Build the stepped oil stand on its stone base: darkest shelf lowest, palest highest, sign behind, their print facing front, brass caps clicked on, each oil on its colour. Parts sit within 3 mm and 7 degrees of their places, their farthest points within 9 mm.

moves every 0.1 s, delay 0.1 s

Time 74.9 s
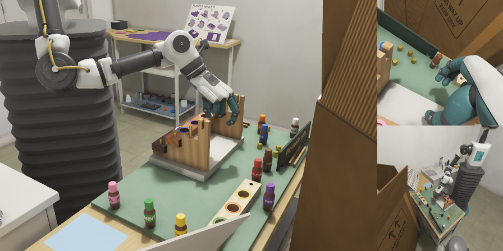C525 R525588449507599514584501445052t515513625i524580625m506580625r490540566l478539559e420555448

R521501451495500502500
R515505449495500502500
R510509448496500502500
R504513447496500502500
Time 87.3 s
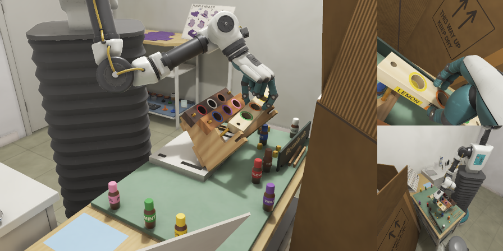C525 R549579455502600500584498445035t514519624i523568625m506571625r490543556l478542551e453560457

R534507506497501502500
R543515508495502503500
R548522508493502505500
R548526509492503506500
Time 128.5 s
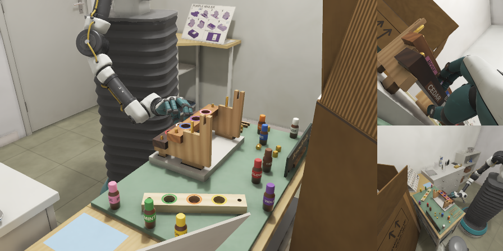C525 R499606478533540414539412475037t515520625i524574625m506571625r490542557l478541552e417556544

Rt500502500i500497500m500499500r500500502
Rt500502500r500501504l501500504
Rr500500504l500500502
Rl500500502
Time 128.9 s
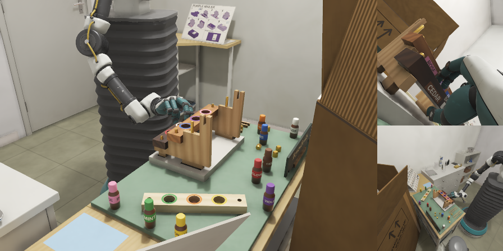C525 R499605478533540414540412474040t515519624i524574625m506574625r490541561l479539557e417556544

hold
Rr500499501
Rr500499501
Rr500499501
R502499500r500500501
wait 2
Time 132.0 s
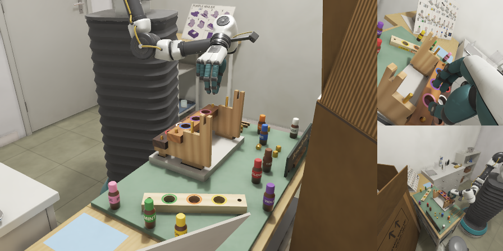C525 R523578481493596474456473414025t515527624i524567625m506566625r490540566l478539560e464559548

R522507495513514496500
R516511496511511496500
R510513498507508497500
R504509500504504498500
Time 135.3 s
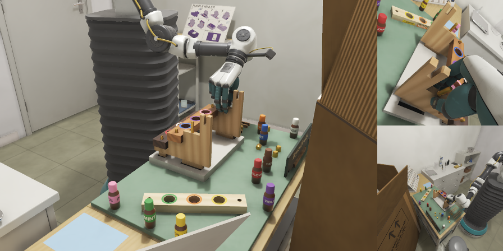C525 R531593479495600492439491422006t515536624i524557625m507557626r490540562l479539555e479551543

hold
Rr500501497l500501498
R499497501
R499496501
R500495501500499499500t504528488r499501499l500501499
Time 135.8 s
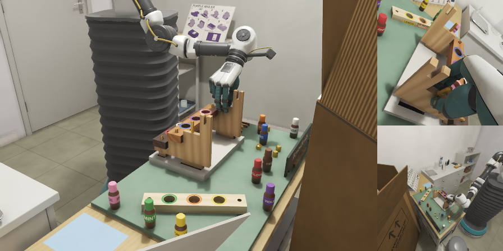C525 R531593479495600492439491422006t515536624i524557625m507557626r491541558l479540552e479551543

R500496501502497499500
R501497502503495499500
R500498502503495500500m498484491r500501499l500501499
R500499502503496500500
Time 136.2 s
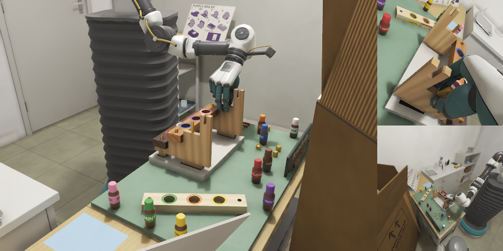C525 R531592479496600495442493419006t516536624i524557625m507557626r490541557l479541552e478552543

R500499502
R500498502
hold
hold
R499497501501499501500
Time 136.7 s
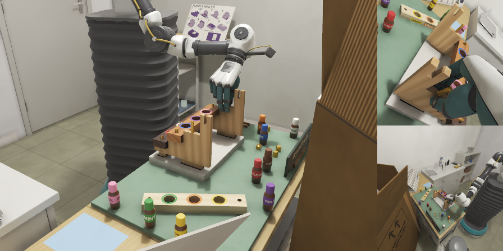C525 R531592479496600497444495417006t516536624i524557625m509557626r490542556l478542551e478552542

R499498501501498501500
R498499501501498501500
R498500501
R499501501
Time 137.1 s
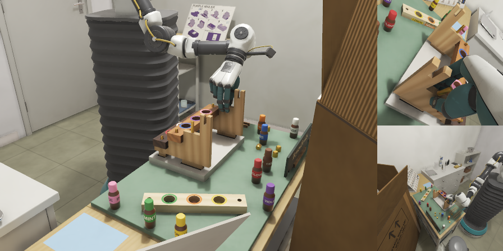C525 R531592479495600498446495416006t516536624i524557625m509557626r490542556l478542551e478552542

R500502501i497488495m496483491r500501499
hold
hold
hold
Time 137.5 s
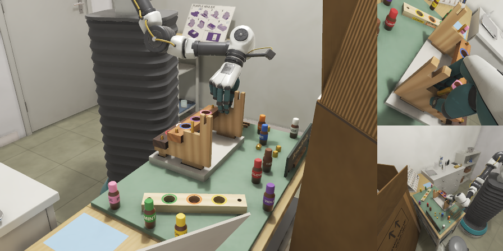C525 R531594479495600498446495416006t516536624i524557625m508557626r490543556l478542551e478552542

R499502501
R498504502501500500500
R498504502
R498502502
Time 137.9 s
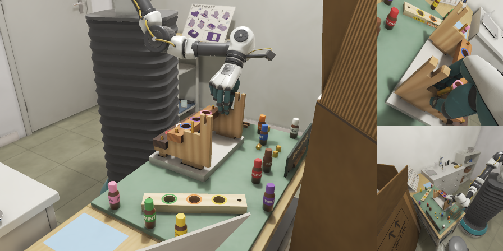C525 R531594479495600498446496416006t516536624i523557625m508557625r490543556l478542551e478552542

hold
hold
R498503502
R498505502
R497507502
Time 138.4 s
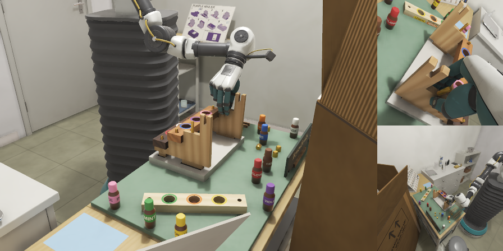C525 R532595479495600498446496416006t516536624i523557625m508557625r490543556l478542551e478552542

R497508503
R497508503499500499500
R497507503
R498504503
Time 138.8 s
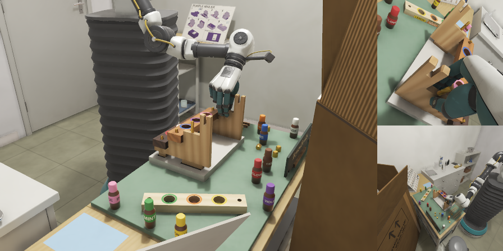C525 R531596479496600497446496416006t516536624i523557625m508557625r490543556l478542551e477552543

R500499501502500501500
R500499501
hold
Rt502528488i498489496m497483490
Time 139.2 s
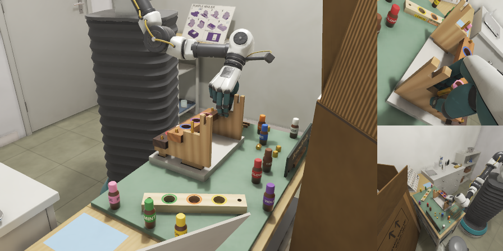C525 R531596479495600499446497416006t516536625i523557625m508557625r490543556l478542551e477552542

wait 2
Rt501515495i499494498m497490495
Rt499500500i499500500m499500500
Rt500498500i500502500m500502500
Rt500496500i500504500m500504500
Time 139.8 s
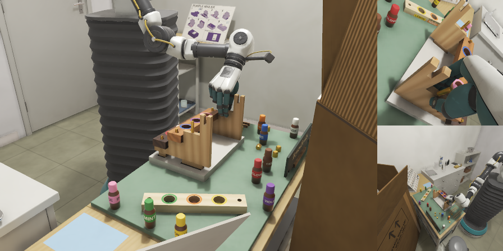C525 R531596479495600499446497416007t516535625i523558625m509557625r490543556l478542551e477552542

Rt500492500i500509500m500510500r500499502l500499501
Rt499492499i500510500m498510499r500498506l501497503
Rt499495500i500505500m498506500r500499504l501498505
Rt499499500m498501500r500497504
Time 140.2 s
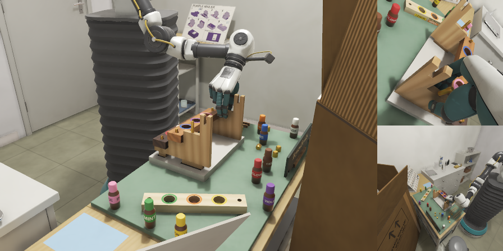C525 R531597479495600499446497416019t516529625i523564625m509564625r490542557l478541551e477552543

R499492501r500499505l500500502
R499482501m499499500l500500503
R498469500
R497457498r500500502l500500503
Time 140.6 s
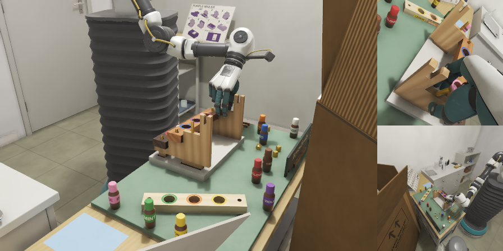C525 R531595479495600499446497416025t515527625i523567625m507567625r490539563l479539556e477552542

R491456489500500499500r500500501
R482464476
R473477464501500498500
R468485457
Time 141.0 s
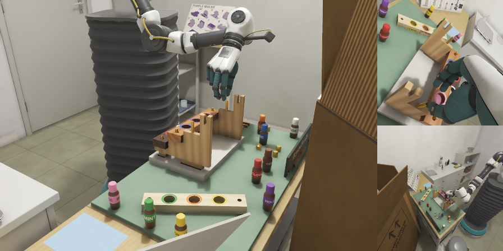C525 R528579475496600499446497416025t515527625i523567625m506567625r490540566l478539559e475550536

R468489455
R469491455500500499500
R470493454500500498500
R471496454
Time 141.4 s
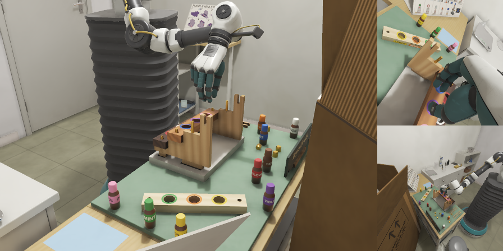C525 R516575457498600500446499416025t515527625i523567625m506567625r490540566l478539559e464546521

R474502455
R478512459500500499500
R484519469
R492522483
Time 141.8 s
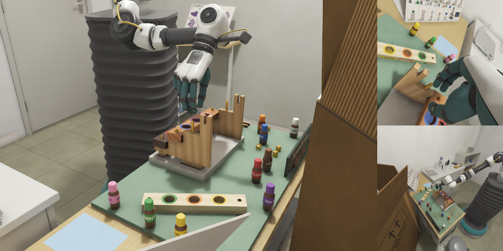C525 R506577440500600501446501416025t515527625i523567625m506567625r490540566l478539559e456539511

R498518494
R500509500
hold
hold
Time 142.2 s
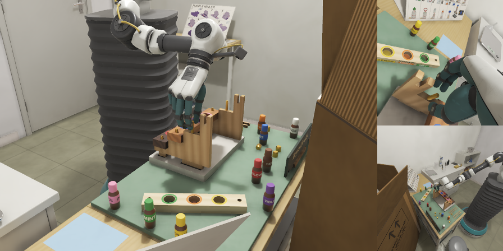C525 R504584435500600501446501416025t515527625i523567625m506567625r490540566l478539559e457539511

R499507502499500500500
R500515503
R500519503
R500516502t500506499i500496500m500495500
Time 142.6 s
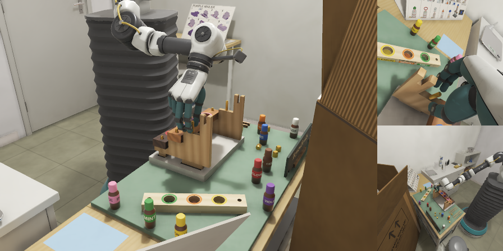C525 R503587435500600500446500416025t515527625i523567625m506567625r490540566l478539559e457540513

R499511501499501500500
R500506501t500506500i500496500m500495500
Ri500496500m500495500
Rt500503500i500496500m500495500
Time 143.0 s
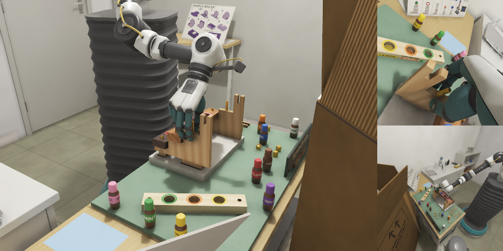C525 R504593435500600499446500416015t515532624i523563625m506562625r490540566l478539559e459541514

R499498501t500504500i500496500m500495500
Rt500505500i500495500m500499500
Rt500500499i500495500
Rt500502499i500499500m500498499
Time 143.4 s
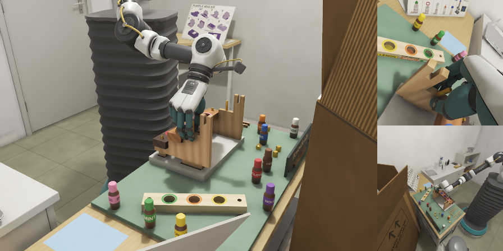C525 R504593435500600499446499416010t515534625i524559625m506558626r490540566l478539559e459541514

Rt501513496i499496498m499493497r500501499l501500499
R500498502t502524491i498492496m499489495r500500497l501500497
R500497502t503530487i498487494m499486493
R498496502t503528488r500500497
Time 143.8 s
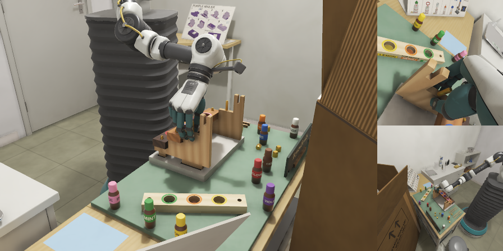C525 R504593435500600499446500416007t515536624i523558625m506558625r490540565l479539558e459541514

R496496502r500500497l500500498
R495497502i497487495l500500498
Rr500500497l500501498
hold
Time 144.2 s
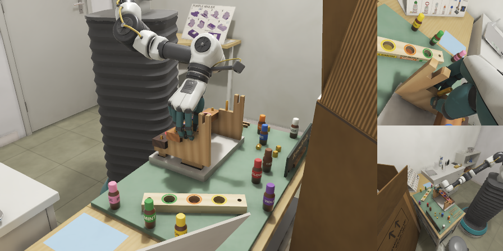C525 R503592435500600499446499416006t515536624i524557625m507557625r491540561l479539555e458541514

Rr500501497l500501498
hold
hold
R501497501501500502500r499501498l500501498
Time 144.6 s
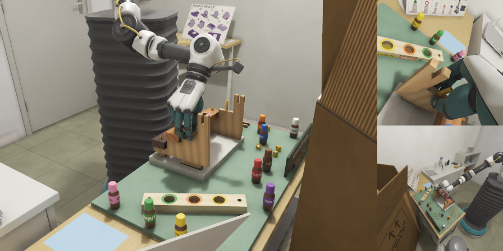C525 R502593435500600499446500416006t515536624i524557625m507557625r491541558l479541553e457541514

R501498501502500503500
R501501501
R500503501500500501500r500502499
hold
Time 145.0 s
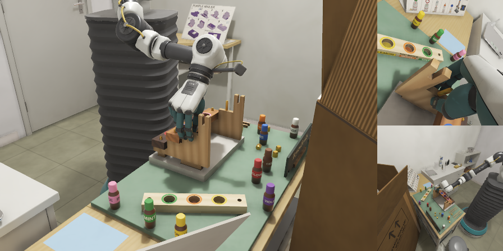C525 R503593435498600501446500416006t515536624i524557625m507558625r490541556l478542551e460541514

R499500502
hold
hold
R499503502
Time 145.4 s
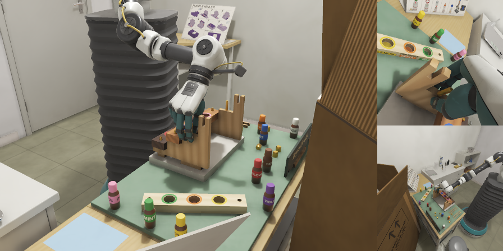C525 R503594435497600501446499416006t515536624i524557625m507558625r490543556l478542551e461541515

R498507502
R498509502500500499500
R498509503
R497509503500500499500
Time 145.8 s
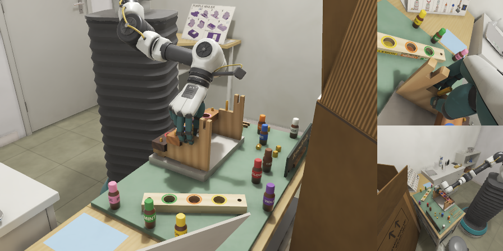C525 R503596435498600500446499416006t516536624i524558625m507557625r490543556l478542551e461541515

R497507504
R498503503
R499500502501500501500
R499499502
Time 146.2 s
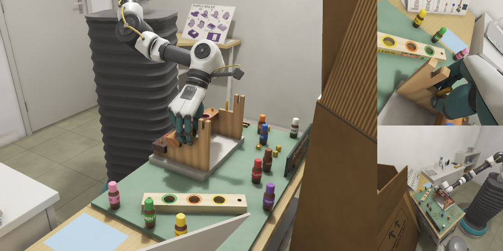C525 R503596435499600500446499416006t515536624i524558625m507557625r490543556l478542551e460542515

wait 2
R499499502t502521492i498490496m499489495
Rt501507498i499497499m500496499
Rt500499500i500501500m500501500
Rt500497500i500503500m500503500
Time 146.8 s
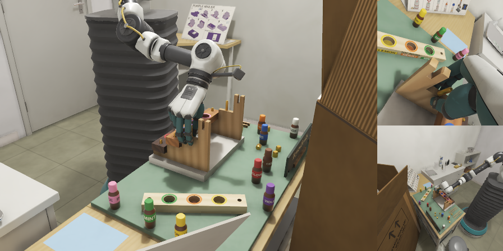C525 R503596435498600500446499416007t515536624i524558625m507558625r490543556l478542551e460541515

Rt500495500i500505500m500505500
Rt500492500i500509500m500508500r500498504l500499504
Ri500506500r500499504l500499503
Rt500496500i500503500m500504500r500498507l501498506
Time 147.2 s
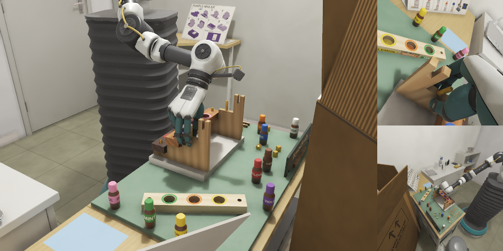C525 R502597435498600501446499416017t516531624i524563625m507563626r490542556l478541551e460542515

Rl500500503
Rr500500504l500500503
R500496501r500500502l500500502
R500488501r500500502
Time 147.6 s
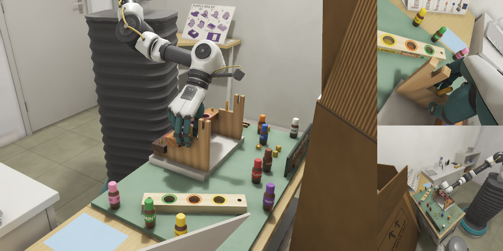C525 R502597435498600500446499416025t515527624i524566625m507567626r490541563l478540557e460542515

R500477501t500494500i500506500m500506500
R499464502t500487500i500514500m500513500r500500502l500500501
R500455503
R503452508
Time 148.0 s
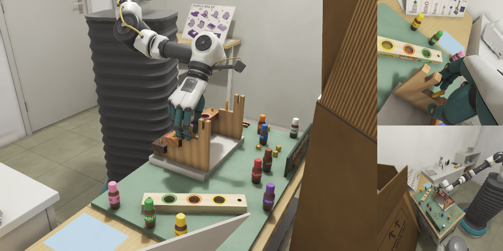C525 R503589435498600500446499416035t515522625i524572625m507572626r490541565l478540558e458540513

R507454512l501499501
R511465513
R512477510
R509488506
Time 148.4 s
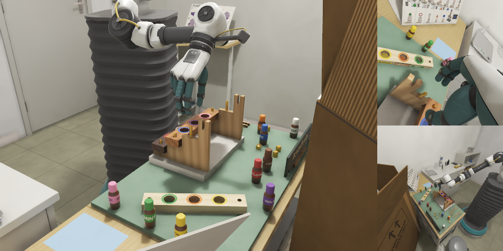C525 R505573439498600500446499416051t515514624i524580625m507580626r490541566l479539560e456537510

R504495503
hold
hold
hold
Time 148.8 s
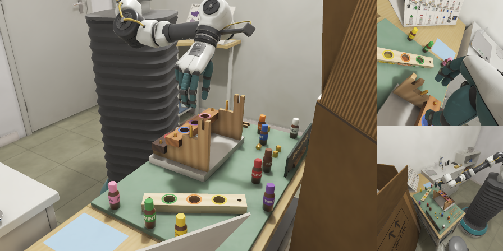C525 R508570440498600500446499416051t515514624i524580625m507580626r490541566l479539560e459537511

B500499500
B498496501
B496492503
B494488505
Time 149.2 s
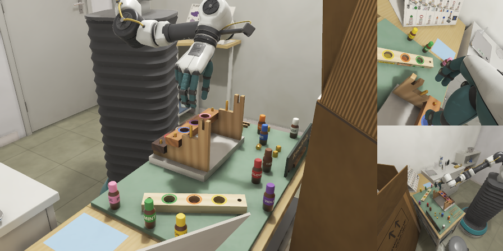C525 R507570440498600500446499416051t515514624i524580625m507580626r490541566l479539560e458537510

B493483506
B491478508
B489475509
B487472510
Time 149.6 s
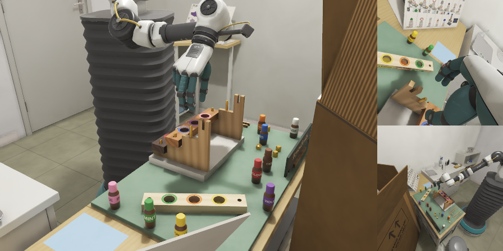C525 R506570435498600500447499415051t515514624i524580625m507580626r490541566l479539560e456537505

B486469511
B485466512
B484463513
B483461514
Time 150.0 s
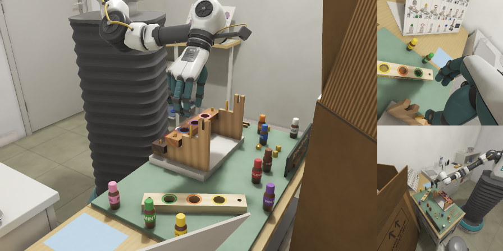C525 R503570426498600500450499413051t515514624i524580625m507580626r490541566l479539560e451537494

B482460515
B482459515
B482458515
B482459514
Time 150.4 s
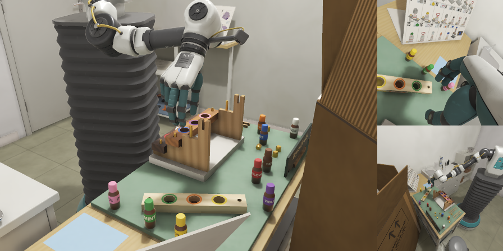C525 R500570414498600500454499411051t515514624i524580625m507580626r490541566l479539560e445537480

B482459514
B482461514
B483462514
B484464513
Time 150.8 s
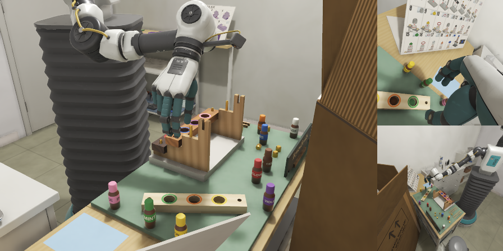C525 R497570402498600500457499410051t515514624i524580625m507580626r490541566l479539560e439537465

B485466512
B486468511
B487472510
B489476509
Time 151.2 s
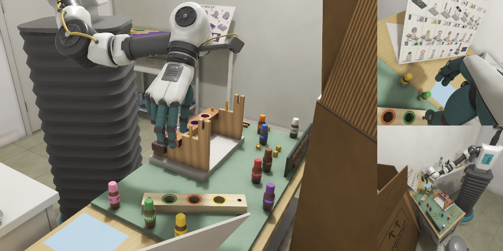C525 R495570390498600500461499408051t515514624i524580625m507580626r490541566l479539560e435537452

B491479508
B493483506
B494487505
B496492503
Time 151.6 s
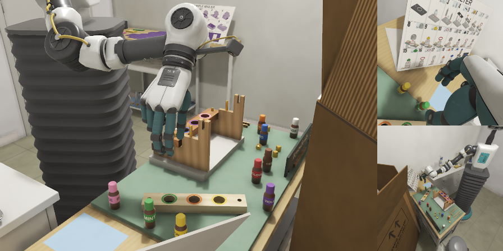C525 R494570383498600500463499407051t515514624i524580625m507580626r490541566l479539560e433537444

hold
hold
hold
hold
